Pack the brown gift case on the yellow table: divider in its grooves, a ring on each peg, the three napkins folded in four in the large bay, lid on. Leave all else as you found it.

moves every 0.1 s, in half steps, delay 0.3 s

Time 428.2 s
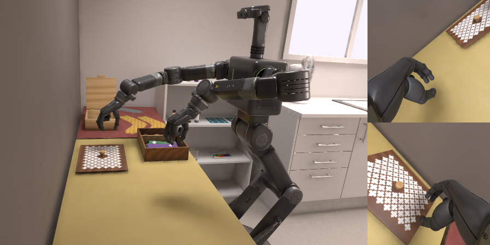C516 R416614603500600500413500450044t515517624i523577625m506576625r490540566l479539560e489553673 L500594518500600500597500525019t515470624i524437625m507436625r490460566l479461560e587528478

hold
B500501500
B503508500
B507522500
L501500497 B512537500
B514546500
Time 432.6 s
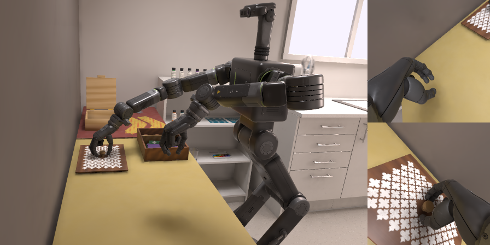C516 R415638577500600500413500450034t515523625i523572625m506572626r490540566l478539559e491565640 L499594491500600500597500525019t515470624i524437625m507436625r490460566l479461560e585528451

Rt499505500i500496500m500494500
Rt499504500i500496500m500494500
Rt499500500i500496501m500494500
Ri500496500m500494499
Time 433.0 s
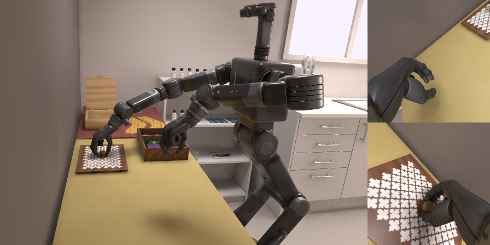C516 R415638577500600500413500450022t515528625i523567625m506564626r490540566l478539559e491565640 L499594491500600500597500525019t515470624i524437625m507436625r490460566l479461560e585528451

Ri500494500m500499500
Ri500494499m500501499
Rt501504499i500499499m500498499
Rt501509498i500499499m500495498r500500499l501501499
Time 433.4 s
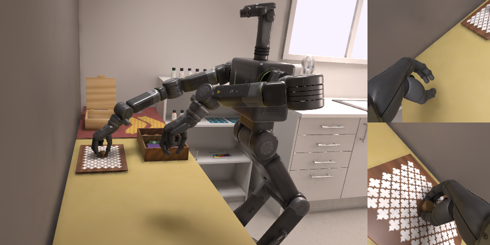C516 R415638577500600500413500450017t515528625i524562626m506558626r490540566l478539559e491565640 L499594491500600500597500525019t515470624i524437625m507436625r490460566l479461560e585528451

Rt501508498m500496499r500500497l501500497
Ri499498499l501500497
Ri499497499r500500497
Rm500496499r500500497l500500498
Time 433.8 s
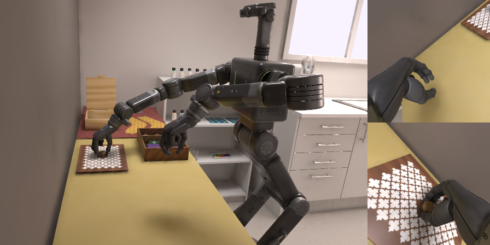C516 R415638577500600500413500450015t515529624i524561625m506558625r490540565l479539559e491565640 L499594491500600500597500525019t515470624i524437625m507436625r490460566l479461560e585528451

Rr500500497
R501488502
R503476501r500501498l500501499
R501452502e492472517
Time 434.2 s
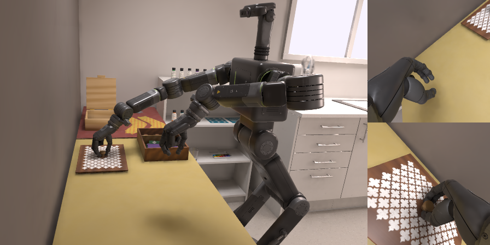C516 R415638577500600500413500450014t515530624i524561625m506558626r490540561l479539555e491565640 L499594491500600500597500525019t515470624i524437625m507436625r490460566l479461560e585528451

R501426502t500507498m500496498l500501499e490458525
R502406503t500508498i499496499r499501498l500501498e488448531
R508394505t500509498m499495497
R517402513r500501498l500501498
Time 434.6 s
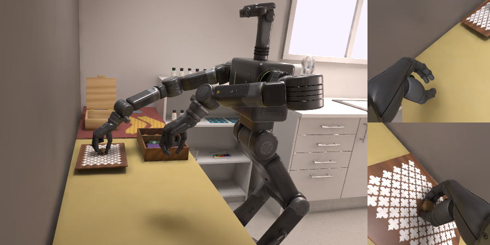C516 R415631577500600500413500451014t515530624i524561625m506558626r491541559l479540554e490561643 L498594491500600500597500525019t515470624i524437625m507436625r490460566l479461560e585528451

R532416522498500501500
R553444538m500495498r500501499l500501499
R572464549499498503500
R587484557e526488597
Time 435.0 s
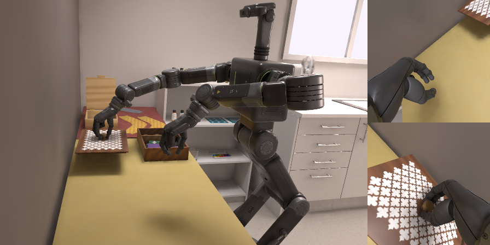C516 R418613579499600500413500451014t515530624i523561625m506558625r490542557l478541552e489552652 L499594491500600500597500525019t515470624i524437625m507436625r490460566l479461560e586528451

R594492562499500503500e533490597
R597496563e540492595
R595496564498500501500e544498588
R595498564e548500583
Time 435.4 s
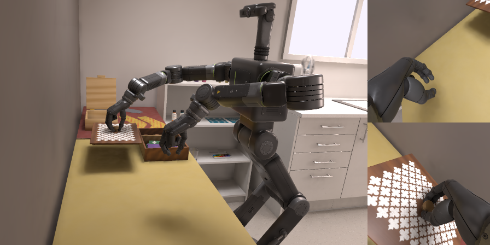C516 R433609589497600500413497450014t515530624i523561625m506558625r490543557l478542551e493550670 L499594491500600500597500525019t515470624i524437625m507436625r490460566l479461560e585528451

R595498564499500503500e552498578
R597498563e557494578
R597498563501500502500e561496573
R597498563501498502500e566492570
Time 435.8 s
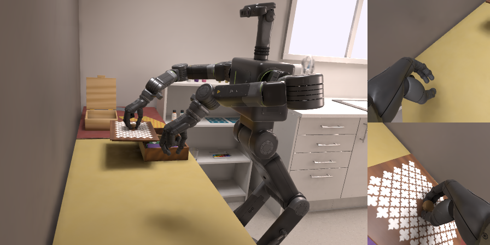C516 R451609601495600499413496450014t515530624i523561625m506558625r490543557l478542551e503549687 L498594491500600500597500525019t515470624i524437625m507436625r490460566l479461560e585528451

R599498562t499508498r500501499e571492567
R588500556499500503500e569488559
R573506547e560490548
R550508533
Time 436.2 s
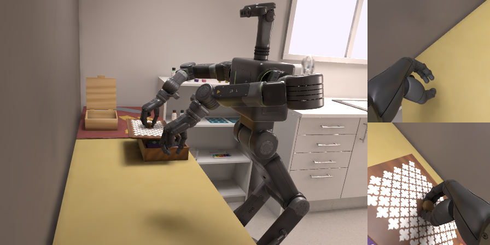C516 R470609613493600499414494450014t515530624i523561625m506558625r490543556l478542551e515548702 L498594491500600500597500525019t515470624i524437625m507436625r490460566l479461560e585528451

hold
hold
hold
R500496500
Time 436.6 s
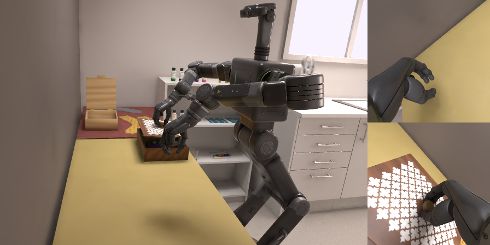C516 R480610620492600499413493450014t514530624i523561625m506558626r490543556l478542551e524547708 L499594491500600500597500525019t515470624i524437625m507436625r490460566l479461560e585528451

hold
R501506502498500501500
R501526502496500500500
R501538502496500500500m500494497
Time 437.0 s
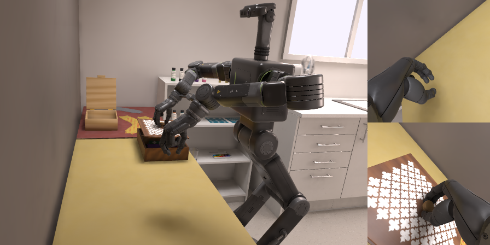C516 R480610620493600499413493450014t514530624i523561625m506558626r490543556l478542551e524547708 L499594491500600500597500525019t515470624i524437625m507436625r490460566l479461560e585528451

R500532500
R499518498
R500512500
R502506499
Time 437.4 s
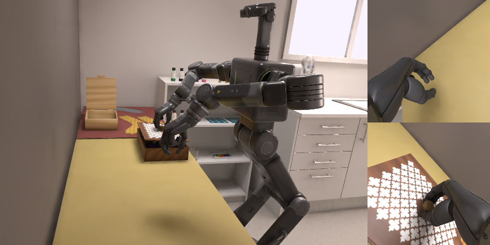C516 R480617621492600497414492450014t514530624i523561625m506558625r490543556l478542551e525549708 L499594491500600500597500525019t515470624i524437625m507436625r490460566l479461560e585528451

hold
hold
R500496500
hold
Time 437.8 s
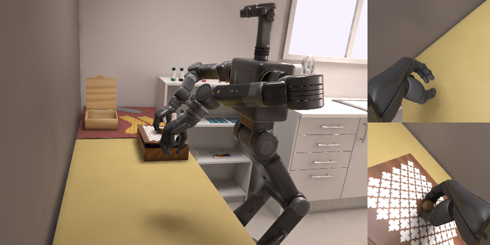C516 R480619620492600497414492450014t514530624i523561625m506557625r490543556l478542551e524550708 L499594491500600500597500525019t515470624i524437625m507436625r490460566l479461560e585528451

hold
hold
hold
R501496497
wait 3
R501496506499498498500
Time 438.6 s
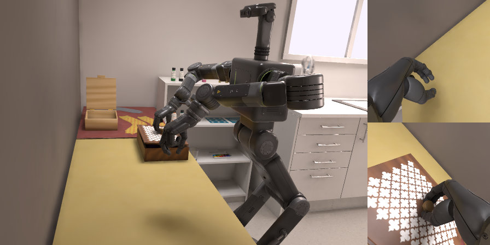C516 R480619620492600496414492450014t514530624i523561625m506557625r490543556l478542551e524550708 L499594491500600500597500525019t515470624i524437625m507436625r490460566l479461560e585528451

R505496511498498497500
R506496513
R507496512
R504502507502500499500
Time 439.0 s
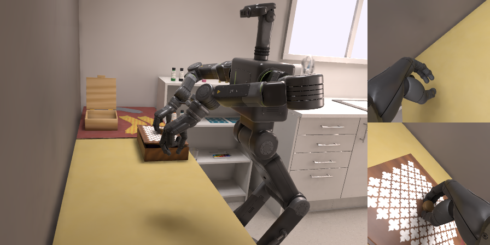C516 R480619621493600496414492450014t514530624i523561625m506557625r490543556l478542551e525549708 L499594491500600500597500525019t515470624i524437625m507436625r490460566l479461560e585528451

R501506502504500495500
R499510498506500494500
R499510498506500494500
R501510497507500496500
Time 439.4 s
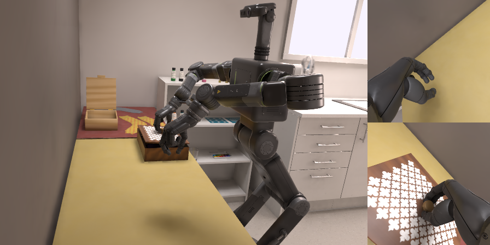C516 R481620622495600497414494450014t514530624i523561625m506557625r490543556l478542551e526549709 L499594491500600500597500525019t515470624i524437625m507436625r490460566l479461560e585528451

R499508498505500497500
R499504498
R499500498
hold
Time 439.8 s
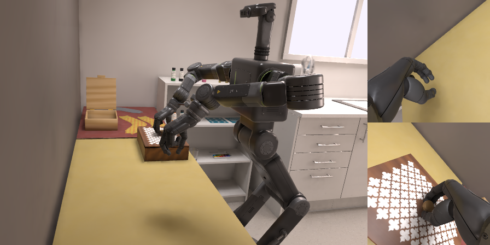C516 R481622622498600501414499449014t514530624i523561625m506557625r490543556l478542551e523550707 L499594491500600500597500525019t515470624i524437625m507436625r490460566l479461560e585528451

hold
hold
R500502500t500504499i500498499m500497498
Rt500499500i500499500m500499500
Ri500501500m500501500
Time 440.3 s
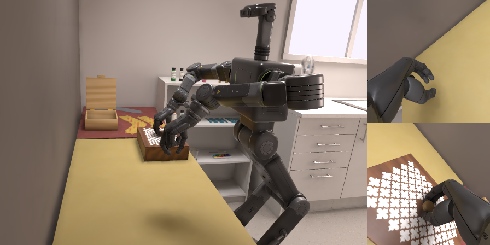C516 R480623622498600501414499449014t514530624i524561625m506558625r490543556l478542551e523550707 L499594491500600500597500525019t515470624i524437625m507436625r490460566l479461560e585528451

Rt500498500i500502500m500502500
Rt500497500i500503500m500503500
Rt500496500i500503500m500503500
Rt500490500i500508500m500511500r500498503l501498502
Rt500488500i500509500m500512500r500499503l500499503
Rt501489500i500509500r500498506l500498505
Rt501492501r500500504l500499504
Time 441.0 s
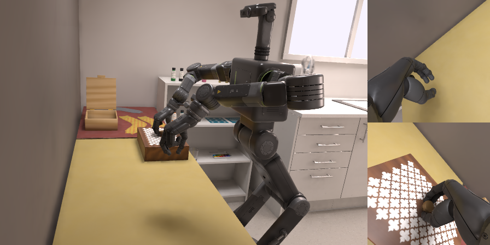C516 R480623622498600501414499449021t514527624i524564625m506562625r490543556l478542551e523550707 L499594491500600500597500525019t515470624i524437625m507436625r490460566l479461560e585528451

R503490501i500504500r500500502
R503468501t500501501i500501500r500499504l501499503
R496448500t500507500i500498500m500498500
R488438500t500512499i500495500m500496499r500499500l501500500
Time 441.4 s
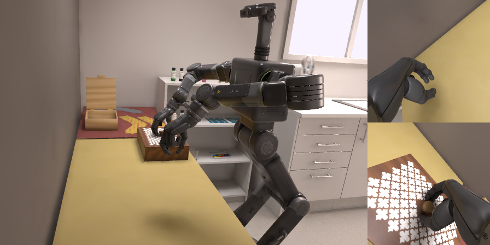C516 R480623622498600501414499449042t515517624i524574625m506573625r490541562l478540557e523550707 L499594491500600500597500525019t515470624i524437625m507436625r490460566l479461560e585528451

R480428498t500502500i500500501m500499500r500500501l500500501
R474414495t500499500i500499500m500502500e495470499
R466406490498500504500e492468498
R462412481494500509500i500499500
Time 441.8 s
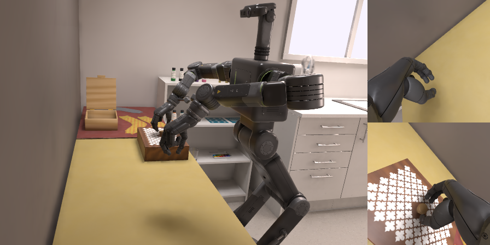C516 R479613622498600501414499449032t515524624i524572625m506570625r490540564l479539558e524547708 L499594491500600500597500525019t515470624i524437625m507436625r490460566l479461560e585528451

R451424474491500512500
R431428467489500516500
R424436467489502513500
R431448472491502512500
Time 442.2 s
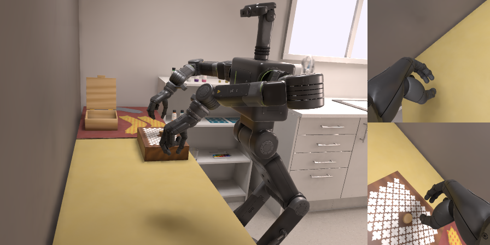C516 R472596619495600498414495450036t515521624i524572626m506573625r490540566l478539560e521542707 L499594491500600500597500525019t515470624i524437625m507436625r490460566l479461560e585528451

R455466483494500509500
R477482493
hold
hold
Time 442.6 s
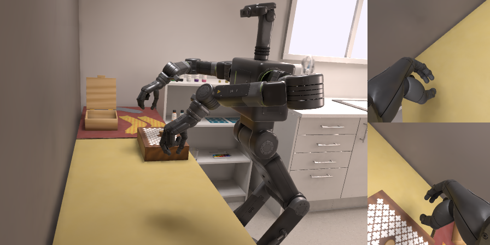C516 R459585613486599492414484451036t515521624i524572626m506573625r490540566l478539560e516541702 L499594491500600500597500525019t515470624i524437625m507436625r490460566l479461560e585528451

hold
hold
hold
hold
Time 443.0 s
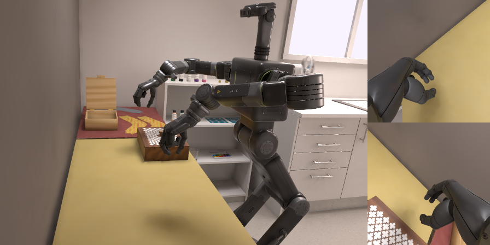C516 R457584612485598491415482451036t515521624i524572626m506573625r490540566l478539560e515541702 L499594491500600500597500525019t515470624i524437625m507436625r490460566l479461560e585528451

R501500502
hold
hold
hold
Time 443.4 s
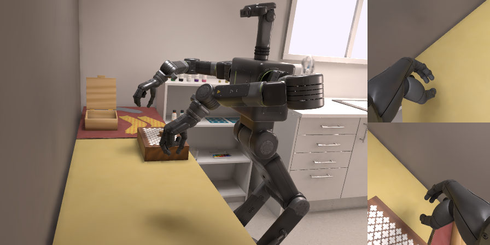C516 R457584612485598491415482451036t515521624i524572626m506573625r490540566l478539560e515541702 L499594491500600500597500525019t515470624i524437625m507436625r490460566l479461560e585528451

hold
hold
hold
hold
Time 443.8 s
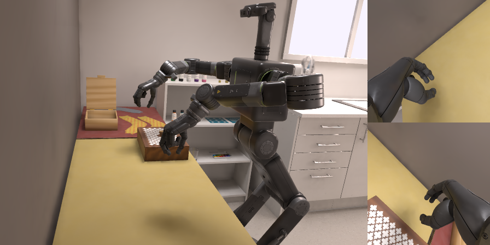C516 R457584613485598491415482451036t515521624i524572626m506573625r490540566l478539560e515541702 L499594491500600500597500525019t515470624i524437625m507436625r490460566l479461560e585528451

done
